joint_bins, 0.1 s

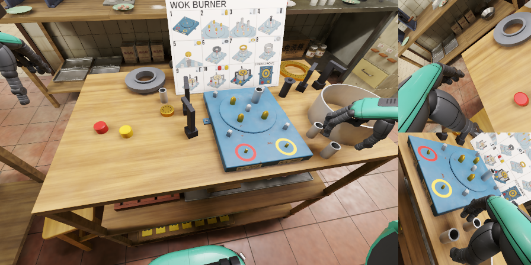R joints 127 120 -111 119 103 -72 -41, 343 -434 84, -1 0 -100, 77 64 -1, 58, tips 15 11 125, 24 83 126, 7 83 126, -10 40 66, -22 39 60. L joints 100 72 -78 111 71 -73 41, 542 298 179, 0 0 -100, -100 -1 0, 96, tips 15 12 123, 21 -106 124, 4 -106 125, -13 -107 122, -28 -104 102. Torso joints 221. Base. Head -10 42. Camera 146 -14 425, 62 -13 -78, -17 -99 3

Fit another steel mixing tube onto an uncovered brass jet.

127 128 125 128 127 132 126 134 128 132 128 128 124 128 128 123 128 128 128 128 128 128 128 128 128 128 128 128 128 128 255 128 128 128 128 128 128 128 128 128 128 128 128 128 128 128 128 128 128 128 128 128
